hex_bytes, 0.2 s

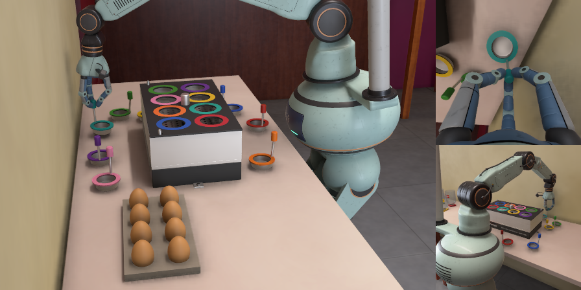R -383 555 1569, -8 100 1, -100 -8 0, 11, tips 0 -13 146, 13 7 146, -11 7 145. Base. Camera 655, 0 41 91, 100 1 0

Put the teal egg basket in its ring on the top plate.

8107F76207FD80878FFFF800800800800800800800800800800800800
